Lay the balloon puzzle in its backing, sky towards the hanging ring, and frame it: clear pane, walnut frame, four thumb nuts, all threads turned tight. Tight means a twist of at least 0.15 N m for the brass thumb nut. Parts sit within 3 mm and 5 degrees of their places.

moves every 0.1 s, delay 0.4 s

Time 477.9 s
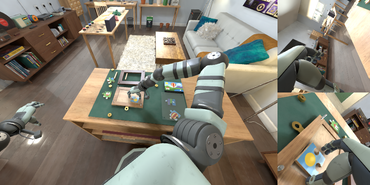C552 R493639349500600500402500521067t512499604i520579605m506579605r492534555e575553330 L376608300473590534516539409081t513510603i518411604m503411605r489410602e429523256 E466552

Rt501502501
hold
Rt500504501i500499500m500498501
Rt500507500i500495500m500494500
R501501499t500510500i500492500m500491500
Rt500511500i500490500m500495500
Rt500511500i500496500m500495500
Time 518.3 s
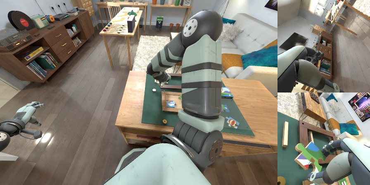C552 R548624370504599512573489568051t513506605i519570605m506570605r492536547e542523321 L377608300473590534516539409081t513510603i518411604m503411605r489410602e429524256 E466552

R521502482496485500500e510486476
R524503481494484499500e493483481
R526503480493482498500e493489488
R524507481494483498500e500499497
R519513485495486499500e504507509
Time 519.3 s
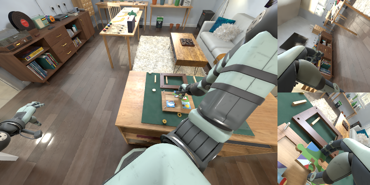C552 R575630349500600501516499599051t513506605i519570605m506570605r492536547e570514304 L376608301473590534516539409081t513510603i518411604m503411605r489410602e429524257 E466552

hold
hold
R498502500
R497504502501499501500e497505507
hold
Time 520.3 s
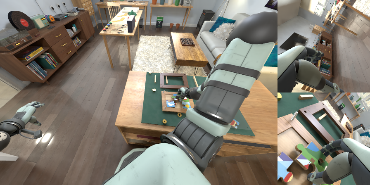C552 R575637348499600501513499599051t513506605i519570605m506570605r492536547e569521313 L376608300473590534516539409081t513510603i518411604m503411605r489410602e429523256 E466552

R500503499e498504506
R500506499499499500500e497507509
R501504499e498505507
Re499502502
R500500498
hold
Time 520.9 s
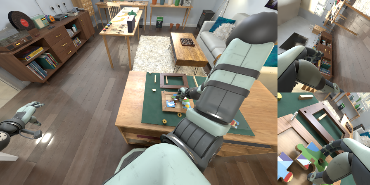C552 R575638348499600501513499599051t513506605i519570605m506570605r492536547e569522314 L376608300473590534516539409081t513510603i518411604m503411605r489410602e429524257 E466552

R500500499t500507500i500496500m499497500
Rt500502500i500499500m500499500
Rt500499500i500501500m500501500
hold
Rt500499500i500501500m500502500
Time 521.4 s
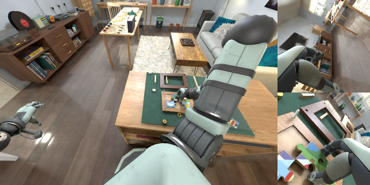C552 R575639349499600501512500599051t513506605i519570605m506570605r492536547e569523315 L376608300473590534516539409081t513510603i518411604m503411605r489410602e429524257 E466552

Ri500501500
Rt500497500i500503500m500504500
Rt500496500i500505500m500506500
Ri500504500m500507500
Rt500499500m500506501
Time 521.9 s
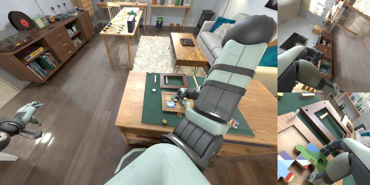C552 R575639349499600500512500599054t513504605i520571605m506570605r492536547e569523315 L376608300473590534516539409081t513510603i518411604m503411605r489410602e429524257 E466552

Rt500501500
hold
Rm501503500
Rm501502500
hold
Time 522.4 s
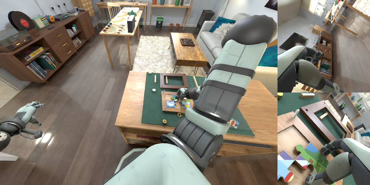C552 R575639349499600500512500599063t513501605i520575605m506577605r492536547e569523315 L376608301473590534516539409081t513510603i518411604m503411605r489410602e429524257 E466552

R500500498501500500500m500501500
R500500494505500500500m500500501e505506503
R501500491508500499500m500499500e510511504
R502500493507500499500i500502500m500499500r500499503e509511504
R503499495504500500500m499499499r500499504e505508504
R503499497502500500500r500499504e500505505
R503499498r500499505e497503505
Rr500499504e497502503
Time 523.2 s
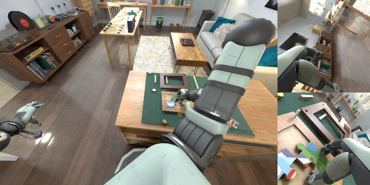C552 R576640347500600507512493599063t513501605i520575605m506578606r492536547e571526316 L376608300473590534516539409081t513510603i518411604m503411605r489410602e429524257 E466552

hold
Rr500500502
Rt499500500
hold
R502499499
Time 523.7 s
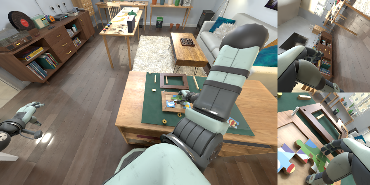C552 R577640346500599511512490599063t513501605i520577605m505577605r492534553e572528318 L376608300473590534516539409081t513510603i518411604m503411605r489410602e429524257 E466552

R503498498
hold
R501499498
hold
hold
hold
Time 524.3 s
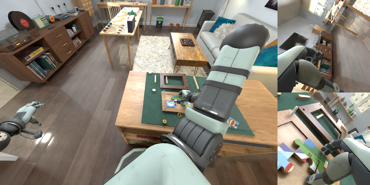C552 R578639346500599511512489599063t513501605i520577605m505577605r492534555e572528317 L376608300473590534516539409081t513510603i518411604m503411605r489410602e429524257 E466552

hold
hold
R501499498
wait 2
Rt498500499
Rt497500499
R499500500
R496500503
R493499504
R491499503
R490499502t501500501
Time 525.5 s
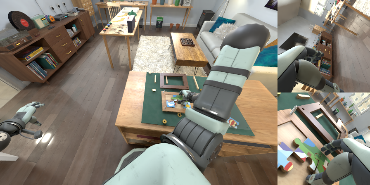C552 R578640346500599511512490599062t514502604i520577605m505577605r492534555e573528317 L376608300473590534516539409081t513510603i518411604m503411605r489410602e429524257 E466552

R490499501
R491499500
R492499501
R494499501
R496499502
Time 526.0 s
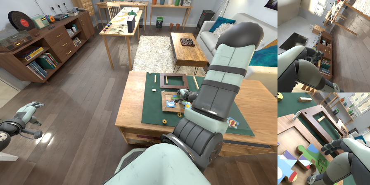C552 R574640348500599511512489599063t511501604i520577605m505577605r492534555e569528319 L376608300473590534516539409081t513510603i518411604m503411605r489410602e429524257 E466552

hold
R500499500
hold
hold
R500495498
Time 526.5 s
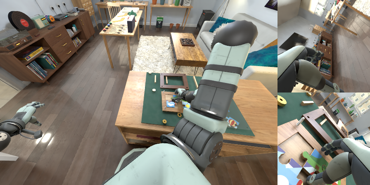C552 R571640349500599511512489599063t512501605i520577605m505577605r492534555e566527320 L376608300473590534516539409081t513510603i518411604m503411605r489410602e429524257 E466552

R499490498
R496491500
R493495502
R492498505
R491499506
R491500506
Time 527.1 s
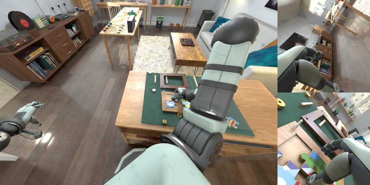C552 R570637349500599511512489599063t512501605i520577605m505577605r492534555e564525319 L376608300473590534516539409081t513510603i518411604m503411605r489410602e429524257 E466552

R491499506
R491499505
R491499505
R491500505
R491500506
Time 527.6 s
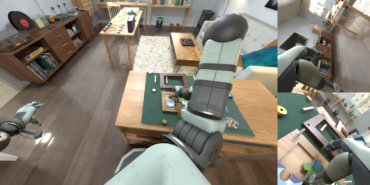C552 R566637353500599511512489599063t512501605i520577605m505577605r492534555e557524320 L376608300473590534516539409081t513510603i518411604m503411605r489410602e429524257 E466552

R491499506
R492500505
R495504503
R497507501
R501506499
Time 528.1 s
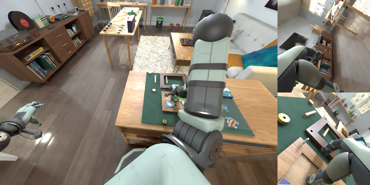C552 R561637357500599511512489599063t512501605i520577605m505577605r492534555e550524322 L376608300473590534516539409081t513510603i518411604m503411605r489410602e429524257 E466552

R503503499
R505501498
R505500498
hold
hold
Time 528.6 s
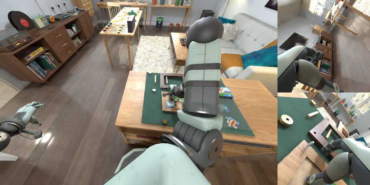C552 R559639358500599511512489599063t512501605i520577605m505577605r492534555e547526324 L376608300473590534516539409081t513510603i518411604m503411605r489410602e429524256 E466552

hold
R501492498501500500500t498501499
R501483498503500499500
R500472498507500499500t499500500
R500463497510500498500
R500459497512500498500t501500500
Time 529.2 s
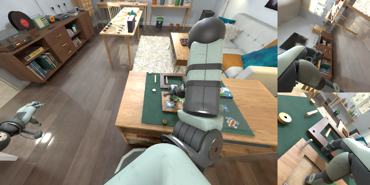C552 R561640358500599511513490599063t514501605i520577605m505577605r492534555e549526324 L376608300473590534516539409081t513510603i518411604m503411605r489410602e429524257 E466552

R500462497511500498500
R500477497507500499500
hold
R501499500
hold
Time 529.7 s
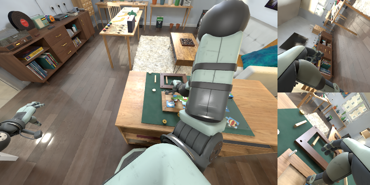C552 R561624358502597524512476596063t512501605i520577605m505577605r492534555e549516314 L376608300473590534516539409081t513510603i518411604m503411605r489410602e429524257 E466552

B499499500
B495494498
B488486495
B479475492
B471465488
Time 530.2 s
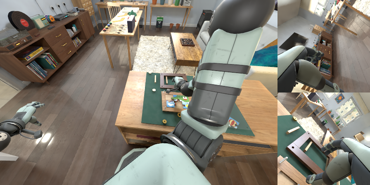C552 R561618358503595530512470595062t513502604i520577605m505577605r492534555e550513309 L376608300473590534516539409081t513510603i518411604m503411605r489410602e429524256 E466552

B466459486
R504501499 B462455484
B460453484
B461454484
B464457486
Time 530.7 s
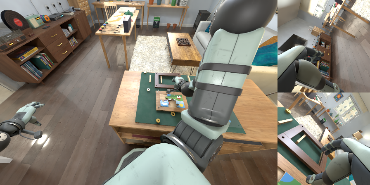C552 R562618358504595530512470595062t513502604i520577605m505577605r492534555e553512309 L377609300473590534516539409081t513510603i518411604m503411605r489410602e431523256 E466552

B468462487
B474469490
B482479492
B491489496
B496494498
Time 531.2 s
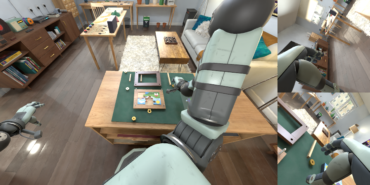C552 R561618358503595530512470595062t513502604i520577605m505577605r492534555e550513310 L376608300473590534516539409081t513510603i518411604m503411605r489410602e428524257 E466552

B494489497
B487478494
B479467491
B473458489
B469452487
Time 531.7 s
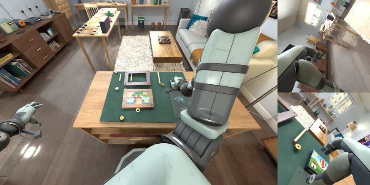C552 R560618358503595530512470595062t513502604i520577605m505577605r492534555e549513310 L375608300473590534516539409081t513510603i518411604m503411605r489410602e427524257 E466552

B467448486
B466447485
B468450486
B471454487
B476461489
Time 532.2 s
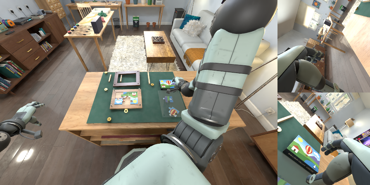C552 R561618358503595530512470595062t513502604i520577605m505577605r492534555e551513309 L377608300472590534515539409081t513510603i518411604m503411605r489410602e429523256 E466552

B481470492
B487481495
B495492498
hold
hold
